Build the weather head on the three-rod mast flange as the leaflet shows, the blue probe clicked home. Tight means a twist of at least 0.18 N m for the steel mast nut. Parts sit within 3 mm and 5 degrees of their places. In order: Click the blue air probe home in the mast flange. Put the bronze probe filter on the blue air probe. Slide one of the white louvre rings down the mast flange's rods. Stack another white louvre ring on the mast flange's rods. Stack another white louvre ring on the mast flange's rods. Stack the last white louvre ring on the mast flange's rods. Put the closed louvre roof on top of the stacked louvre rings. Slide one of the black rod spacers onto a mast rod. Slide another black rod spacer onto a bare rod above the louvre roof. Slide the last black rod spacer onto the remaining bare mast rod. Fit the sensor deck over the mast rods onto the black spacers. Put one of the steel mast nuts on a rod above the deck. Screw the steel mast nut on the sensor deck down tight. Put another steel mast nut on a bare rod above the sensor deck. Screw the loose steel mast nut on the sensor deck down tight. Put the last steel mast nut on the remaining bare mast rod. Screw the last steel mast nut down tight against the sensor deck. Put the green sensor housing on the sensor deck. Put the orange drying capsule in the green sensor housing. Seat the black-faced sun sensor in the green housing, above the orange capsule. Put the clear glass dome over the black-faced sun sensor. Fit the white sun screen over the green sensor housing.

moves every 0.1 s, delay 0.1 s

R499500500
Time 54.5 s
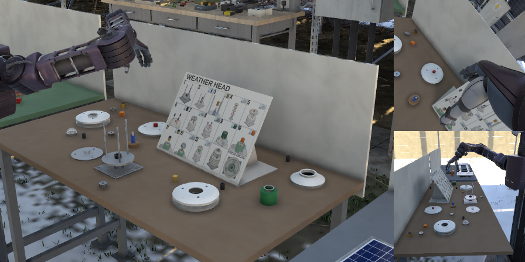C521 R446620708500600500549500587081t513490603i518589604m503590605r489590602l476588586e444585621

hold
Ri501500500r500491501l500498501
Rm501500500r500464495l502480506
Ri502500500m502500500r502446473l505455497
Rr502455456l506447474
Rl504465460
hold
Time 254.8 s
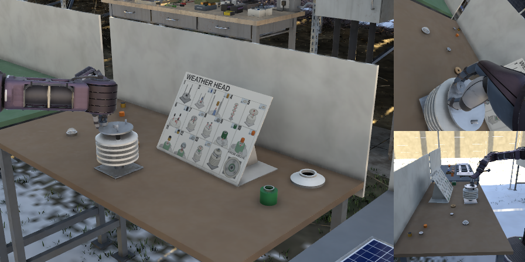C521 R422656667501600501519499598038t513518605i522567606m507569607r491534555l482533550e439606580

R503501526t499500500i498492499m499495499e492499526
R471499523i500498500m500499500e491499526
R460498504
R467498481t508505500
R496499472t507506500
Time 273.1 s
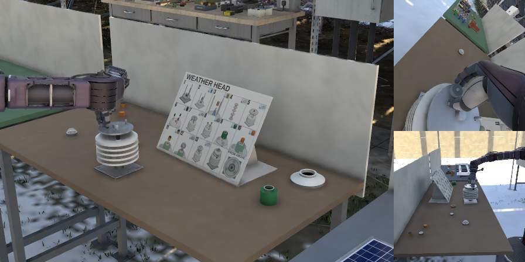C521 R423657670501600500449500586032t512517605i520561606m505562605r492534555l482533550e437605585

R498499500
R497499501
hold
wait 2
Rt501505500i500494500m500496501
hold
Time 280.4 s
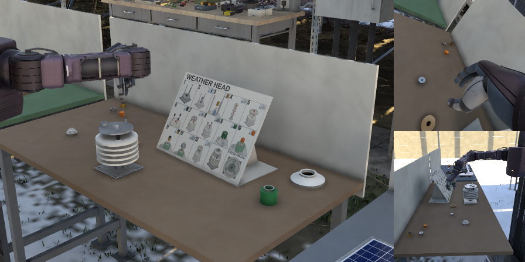C521 R431651727500600502508498600032t512517604i520562605m505562606r492534556l482533550e455599641

hold
hold
hold
hold
hold
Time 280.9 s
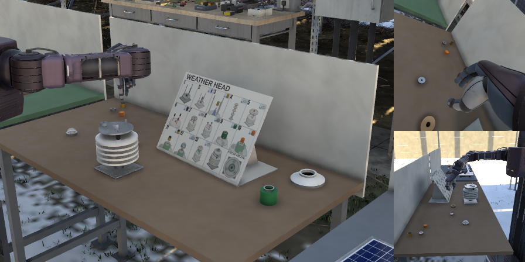C521 R431651728500600501508499600032t512517604i520562605m505562606r492534556l482533550e454599642

R498501501t500499501i500501500m500502500
R494509504500499500500t500498501
R489518509500498500500t500498500
R484527514501498500500i500501500
R480534517501497500500
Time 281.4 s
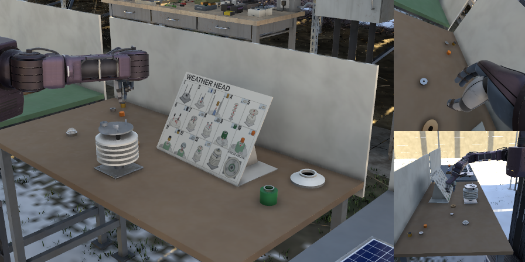C521 R429657731500600501506499600036t512515605i520563605m505564606r492534556l482533550e453602644

R479537518501497500500
R479537518501497499500
R479537518501496499500
R480536517501497500500e474520519
R485532513501498500500e477518515
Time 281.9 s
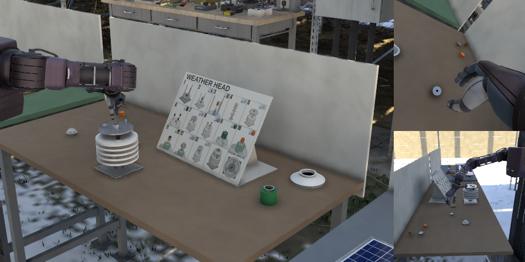C521 R418676740500600502500498600036t512515604i520564605m505564606r492534556l482533550e442614654

R491525508e483514509
R495515503501499500500
hold
hold
hold
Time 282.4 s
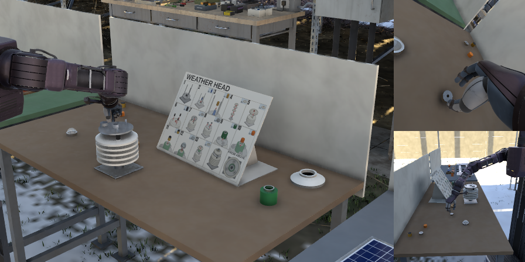C521 R415686744500600503498497600036t512515604i520564605m505564606r492534556l482533550e434620658

R499509500
R499519500500500499500
R499522499
R499518499
R500510499
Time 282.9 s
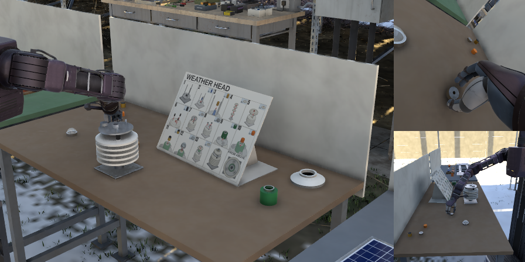C521 R415693744500600503498497600036t512515604i520564605m505564606r492534556l482533550e431623659

hold
hold
R498499500
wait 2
Rt500505500i500495500m500494500
hold
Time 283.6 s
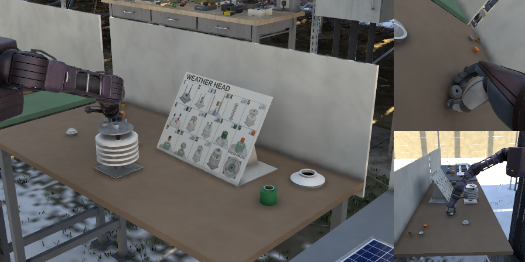C521 R415695744500600503498497600036t512515604i520563605m505564606r492534556l482533550e430625659

Ri500495500
Rt500504500i500494500m500494500
Rt500504500i500494500m500494500
Ri500494500m500494500
Rt500499500i500494500
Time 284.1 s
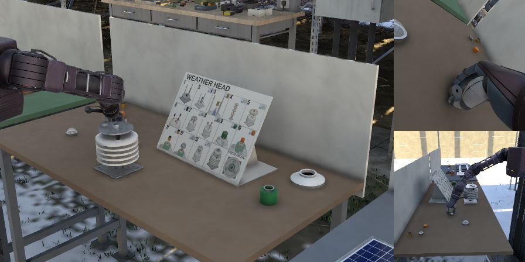C521 R415695744500600503498497600022t512521604i520555606m505554606r492534556l482533550e430625659

Rt500504499i499498499m500498499
Rt501509498i499497499m500497498r500500498l501500499
Rt502515496i499497498m500496497l501500498
R499496500i499495499m500495498r500500497
R499490500t501513497i499494498m500494498l501500498
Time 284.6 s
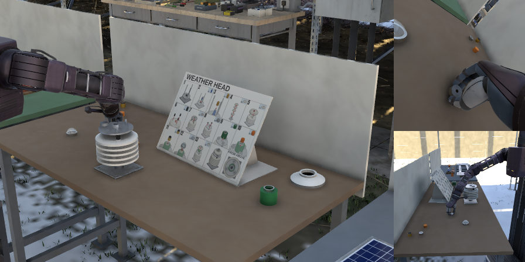C521 R415695743500600503498497600019t513522604i520554605m505553605r492534554l482533549e430625659

R499486499t500511498i499493498r500500498l500500498
R499486499r500500498
R499489499
Rt501512497r500500498l500500498
hold
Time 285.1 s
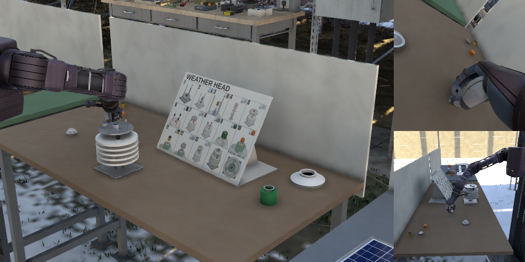C521 R415689743500600504498496600019t513522605i520553605m506553605r492534551l482533546e433622658

hold
Rr500500498l500501498
R499497499
R500484498
R501472495e515482495
R504472485500495500500t500512497r500501499l500501499
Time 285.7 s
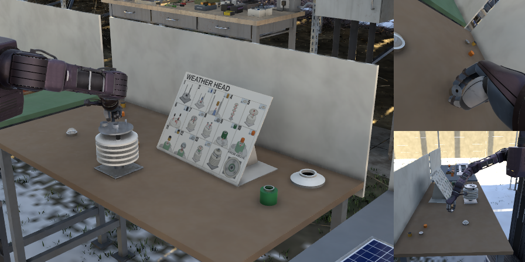C521 R415688743500600503498497600019t513522604i520553605m506553605r492534549l482534544e434621658

R508477474500490500500
R512479463500486500500
R514478457499485500500
R514478455499484501500r499501499
R514478455499484501500
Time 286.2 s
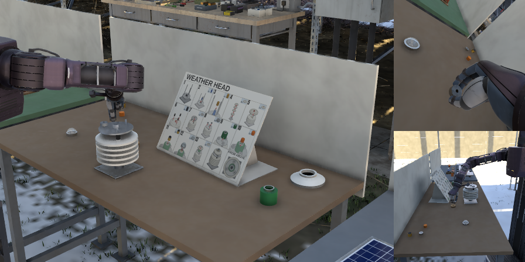C521 R421673729500600504481496598019t512522604i520553605m506553605r492535548l482535543e450611645

R514478455499484500500e524481460
R515478454499483500500e521481458
R515478454499483501500
R515477454500484501500
R514477455500484500500
